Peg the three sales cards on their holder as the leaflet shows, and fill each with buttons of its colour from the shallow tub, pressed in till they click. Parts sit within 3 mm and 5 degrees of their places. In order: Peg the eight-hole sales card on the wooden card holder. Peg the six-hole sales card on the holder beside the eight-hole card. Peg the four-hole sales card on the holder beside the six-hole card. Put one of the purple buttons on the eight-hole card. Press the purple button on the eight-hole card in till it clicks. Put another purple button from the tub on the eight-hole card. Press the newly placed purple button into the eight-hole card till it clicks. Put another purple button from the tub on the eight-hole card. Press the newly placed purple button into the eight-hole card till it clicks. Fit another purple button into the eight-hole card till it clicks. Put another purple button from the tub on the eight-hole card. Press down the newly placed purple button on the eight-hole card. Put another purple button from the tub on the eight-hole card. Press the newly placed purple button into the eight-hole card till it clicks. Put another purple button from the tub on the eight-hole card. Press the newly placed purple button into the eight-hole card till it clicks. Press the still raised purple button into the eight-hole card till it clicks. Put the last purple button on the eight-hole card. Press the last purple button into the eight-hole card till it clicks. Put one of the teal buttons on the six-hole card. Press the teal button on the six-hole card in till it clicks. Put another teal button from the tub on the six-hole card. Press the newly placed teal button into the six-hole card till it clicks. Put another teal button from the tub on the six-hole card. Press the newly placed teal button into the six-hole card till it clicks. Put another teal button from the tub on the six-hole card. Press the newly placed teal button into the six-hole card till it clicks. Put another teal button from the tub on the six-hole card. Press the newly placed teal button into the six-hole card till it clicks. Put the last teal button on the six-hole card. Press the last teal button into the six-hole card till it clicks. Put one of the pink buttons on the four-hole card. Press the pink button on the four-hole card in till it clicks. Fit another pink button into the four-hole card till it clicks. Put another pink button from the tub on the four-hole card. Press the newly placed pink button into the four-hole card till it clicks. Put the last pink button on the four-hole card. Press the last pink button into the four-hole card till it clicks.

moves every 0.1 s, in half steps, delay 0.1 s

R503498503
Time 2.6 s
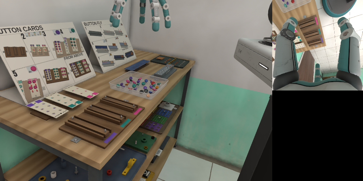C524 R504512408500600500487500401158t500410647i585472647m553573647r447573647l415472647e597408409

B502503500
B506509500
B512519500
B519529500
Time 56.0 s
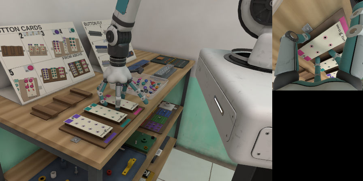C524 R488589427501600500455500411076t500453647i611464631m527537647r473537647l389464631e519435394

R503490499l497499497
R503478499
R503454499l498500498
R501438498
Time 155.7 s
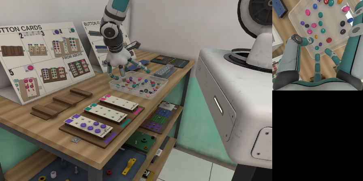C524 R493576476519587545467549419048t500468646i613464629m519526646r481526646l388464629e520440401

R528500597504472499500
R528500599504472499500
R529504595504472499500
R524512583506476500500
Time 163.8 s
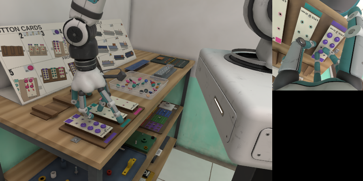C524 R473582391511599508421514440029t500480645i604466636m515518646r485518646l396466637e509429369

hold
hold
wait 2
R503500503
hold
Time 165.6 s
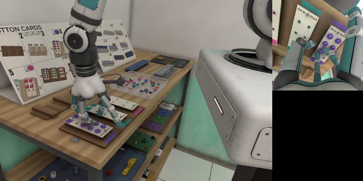C524 R473585391511599508421514440029t500480645i604466636m515518646r485518646l396466637e507431370

hold
Rt500499501i502499499m498500500r502500500l498500498
Rt500496501i506498495m499502500r501502500l494498495
R505498504t500491501i508497493m502506500r498506500l491497493
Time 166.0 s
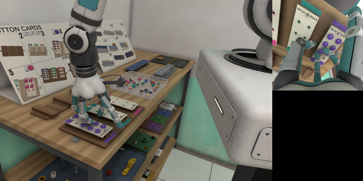C524 R473585391511599508421514440029t500479645i605466636m515518646r485518646l396466636e507431370

R507498504t500496501m500502500r500503500
R509496505t500495501m501504500r499505501
R509494505t500494500m503505500r497505500
R507496504t500491500m504507500r496506500
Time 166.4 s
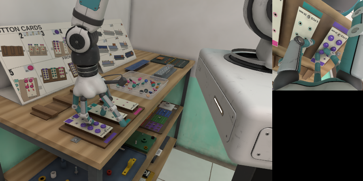C524 R474585392511599508422514440039t500473647i612463630m516522647r484523647l387463629e507431370

Rt500493500m505506500r496505500
Rm503504500
Rm501501500
R502496501
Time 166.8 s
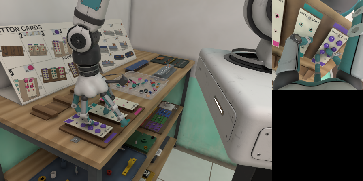C524 R475585392511599508422514440054t500465647i612463629m521529646r480528647l387463629e508430370

R504490501
R505484504
R503484503
R501488503
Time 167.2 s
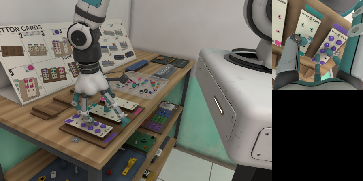C524 R475582392511599508421514440054t500465647i612463629m521528646r480528647l387463629e509429370

R491496516
R483500528
R487502523
R498502508
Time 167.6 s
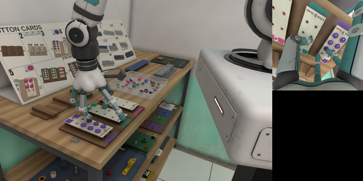C524 R472582396511599508421514440054t500465647i612463629m521528646r480528647l387463629e509429371

R502504501
R503506499
R500508500
R502508501
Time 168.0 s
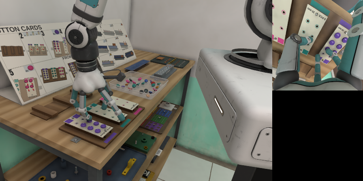C524 R472583396511599508421514440054t500465647i612463629m520528646r480528647l387463629e508431372

hold
hold
hold
Rm500501501
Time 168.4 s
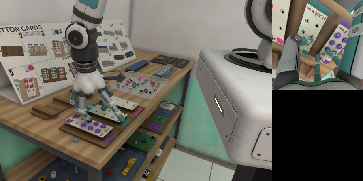C524 R472584396511599508421513440054t500465647i612463629m520528646r480528647l387463629e508431372

R506494508
R514478521502502501500m501502502
R526470544503510499500t500504500m499498500r502497500
R542472567503520497500t500501500m500499500r500499500
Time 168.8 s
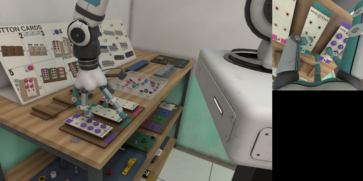C524 R475580401511599508420514442054t500465647i612463629m521529647r480528647l387463629e511429374

R552482583504528495500t500508497i498501502m495493497r504494498l501501501
R556490591504530495500t500501500i501500500m499498500r501499500l500501500
R553494592504530495500t500501500m499499500r501499500
R556496591502530492500t500510496i498501502m494492496r506492496l503501502
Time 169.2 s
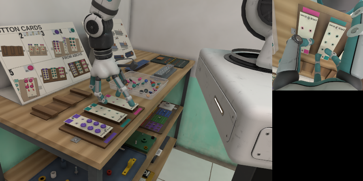C524 R486578420516598507410518461046t500469646i613463629m519525646r482525646l388464630e517429383

R554498590502528492500t500500501i501500500m499500500r500500501l499499499
R554500590502528494500t500503499i499500500m498497499r502498499l500499500
R554498590504528495500t500508497i497501503m495493497r505493497l503501503
R554498590502528494500t500498501i500500499m501502501r499502501l499500500
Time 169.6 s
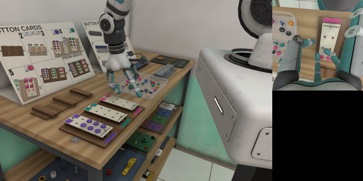C524 R496578437521598504405522478039t500473645i612464630m516522645r484523645l388463629e521431391

R552496589502528494500i504499496m502503502r498503502
R554498590502528492500i504499496
R553498592502526492500
R551498591502526494500i504499496
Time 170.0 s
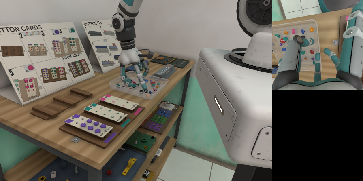C524 R508578459527596499404527500043t500471646i610464632m517524646r483524647l387464629e527439405

R552496589502528494500
R552498589500530494500
R552500589500530494500
R551504591500528494500
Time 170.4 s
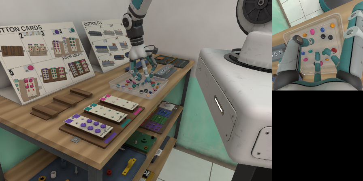C524 R519578478530595492407531521043t500471646i611464631m517524647r483524647l387464629e532449415

R547508584500526494500
R541518569499522496500
R529524547501514498500
R518526524
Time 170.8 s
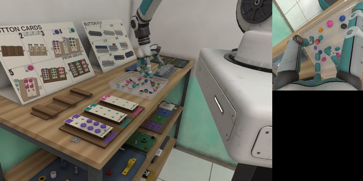C524 R527581493531594486413534535043t500471646i611464631m517524647r483524647l387464629e536460423

R507518511
R502508501
hold
R501498498
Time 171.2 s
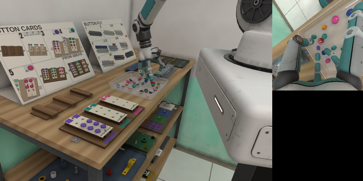C524 R528584495531594487413534536043t500471646i611464631m517524647r483524647l387464629e537465425

hold
R503506499
R503518499
R503524499
R501520498
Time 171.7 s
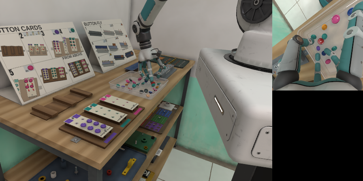C524 R528587495531594487413534535043t500471646i611464631m517524647r483524647l387464629e536468426

R503510497
R509502492
R512498489
R514498490
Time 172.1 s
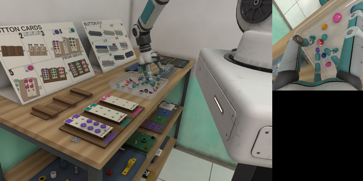C524 R529589495531594487413534535043t500471646i611464631m517524647r483524647l387464629e537468426

R508496494
R501496498
R496484501
R498468499
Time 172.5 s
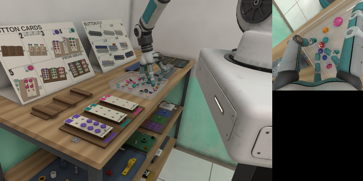C524 R530589494531594487413534536043t500471646i611464631m517524647r483524647l387464629e537467426

R501464498
R501480498
hold
hold
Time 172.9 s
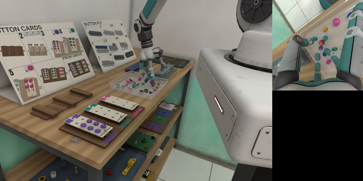C524 R530583494531594487413534536043t500471646i611464631m517524647r483524647l387464629e537464425

hold
hold
R503496497
R502496494
hold
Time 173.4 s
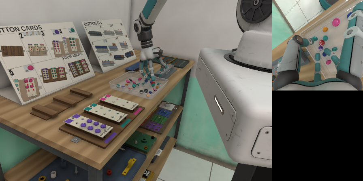C524 R530584494531594487413534535043t500471646i611464631m517524647r483524647l387464629e537464425

hold
hold
R496488492501508498500
R492478487501516498500t500498500m501502500r499501500
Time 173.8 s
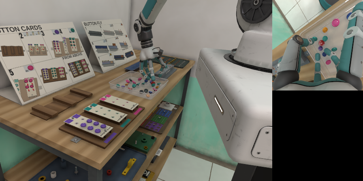C524 R530583494532594487413534536043t500471646i611464631m517524647r483524647l387464629e537463425

R486478479499526497500t500494500m503504500r497504500
R481482475497534497500t500491500m505507500r495507500
R477486472497538495500t500489500m507509500r493509500
R476488469497538495500t500491500m506508500r494508500
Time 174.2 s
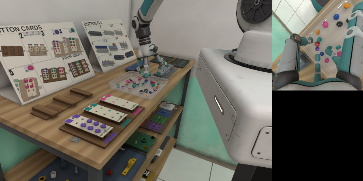C524 R526579489530593479423537553055t500464646i611464631m520528647r480528647l387464629e536462424

R475490467497538497500t500494500
R473492466496536499500
R473492466494536498500
R473494466495538496500m501501500r499501500
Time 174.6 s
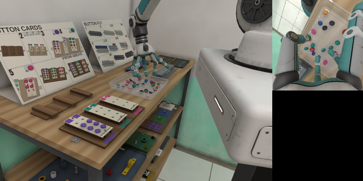C524 R520578482526592469442540571071t500456646i611464631m525535647r475535647l387464629e535462424

R473496466495538496500
R473498466494538498500
R473498466496538501500
R473500466496538501500
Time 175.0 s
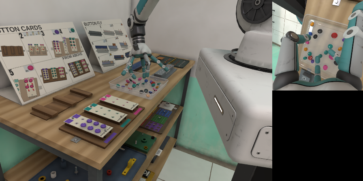C524 R513578474516590459468544584072t500456646i611464631m526536647r474536647l387464629e534462423

R474500469494538498500
R473502471494538498500
R475504471496538501500
R477506472496536501500
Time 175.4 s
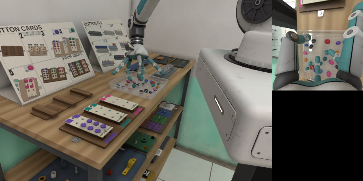C524 R507578469507588453490547588072t500456646i611464631m526536647r474536647l387464629e534461423

R484508478496532501500
R486508483496528501500
R491510489497520501500
R495510490499510502500
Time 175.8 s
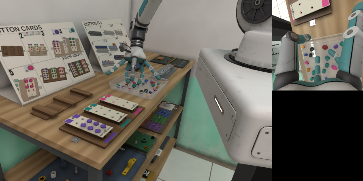C524 R503580464496587451509550586072t500456646i611464631m526536647r474536647l387464629e535460423

R498506493499504502500
hold
hold
hold
R503512497
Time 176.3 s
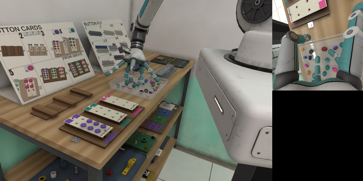C524 R502582464493587450512550586072t500456646i611464631m526536647r474536647l387464629e535461423

R503524497
R503524499
R500514500
R496506501
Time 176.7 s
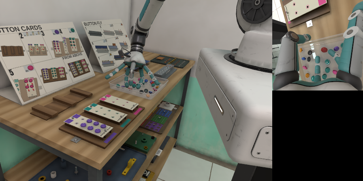C524 R502586464493586450512550586072t500456646i611464631m526536647r474536647l387464629e535463424

R491500501
R488498505
R491498503
R497496501
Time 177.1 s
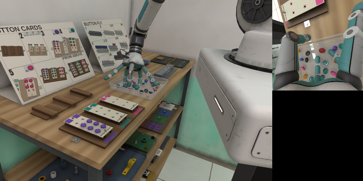C524 R501587464494587450511550586072t500456646i611464631m526536647r474536647l387464629e534465424

R506492495
R508476496
R503462497
R501470498
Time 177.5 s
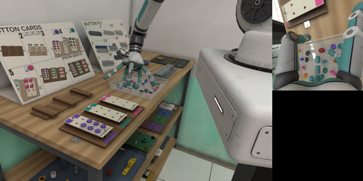C524 R501585465493587450512550586072t500456646i611464631m526536647r474536647l387464629e534464424

R501488496
hold
hold
R498490499500508500500
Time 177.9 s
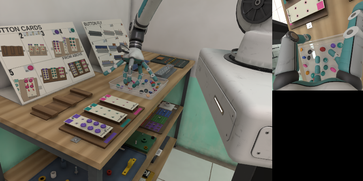C524 R500581465493587450512550586072t500456646i611464631m526536647r474536647l387464629e534461423

R494482500500516500500
R487480500500526500500
R481482500500534500500
R478486504500538500500
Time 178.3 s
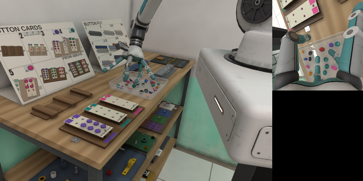C524 R498578465487587452524550583072t500456646i611464631m526536647r474536647l387464629e535459422

R475490505500538500500
R474492504500538500500
R472494504501538503500
R474496502501538503500
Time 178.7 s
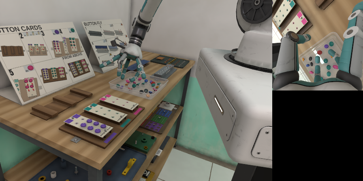C524 R492577466474587457546550573072t500456646i611464631m526536647r474536647l387464629e536456421

R474498502500538500500
R474500504500538500500
R474504504500536500500
R476508503500536500500
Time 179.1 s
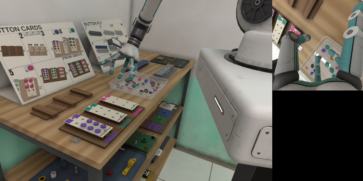C524 R486577468463587466565550557072t500456646i611464631m526536647r474536647l387464629e536453420

R478508504502538501500
R484508503501534503500
R489508503501528503500
R494512500500520500500
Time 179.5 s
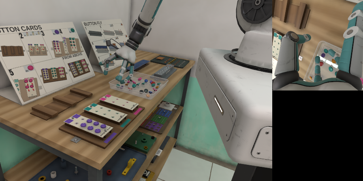C524 R481580469455586478578550537072t500456646i611464631m526536647r474536647l387464629e536451418

R496512499500512500500
R498508499
hold
hold
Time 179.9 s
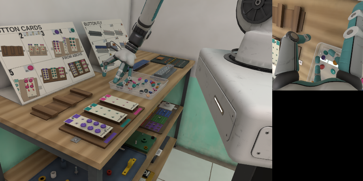C524 R480582470454587480580550533072t500456646i611464631m526536647r474536647l387464629e535452419

hold
R501510496
R501522496
R501524496
R503516499
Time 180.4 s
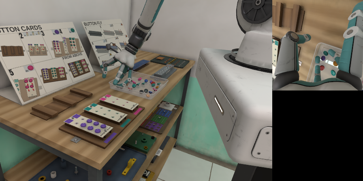C524 R480584469454587480580550533072t500456646i611464631m526536647r474536647l387464629e535454419

R505506504
R508498509
R509498511
R507498511
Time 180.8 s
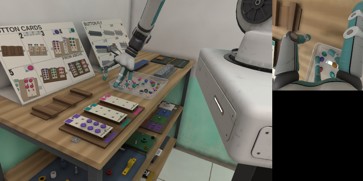C524 R481587471454586480580550533072t500456646i611464631m526536647r474536647l387464629e535456421

R507498511
R509498511
R509498511
R507496511
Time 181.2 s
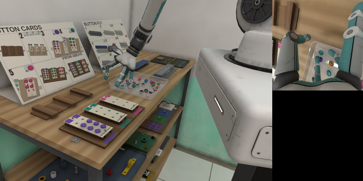C524 R482587473454587480580550533072t500456646i611464631m526536647r474535647l387464629e536457422

R502496501
R500492494
R498476493
R499462496
